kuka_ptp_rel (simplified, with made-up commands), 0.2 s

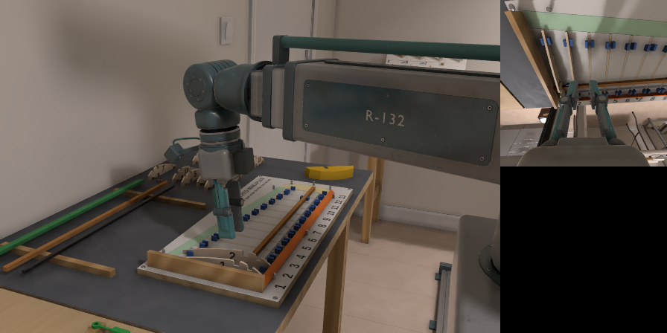R joints 21 89 22 13 -3 -96 -19, 482 -179 69, -13 0 -99, -4 -100 1, 20. Torso joints 659. Camera 171 502 397, 36 -89 -29, -92 -39 2

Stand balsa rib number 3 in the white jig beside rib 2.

PTP_REL {A1 2.52, A2 0.16, A3 13.3, A4 13.4, A5 0.71, A6 0.00, A7 5.36}
GRIP(20.0)
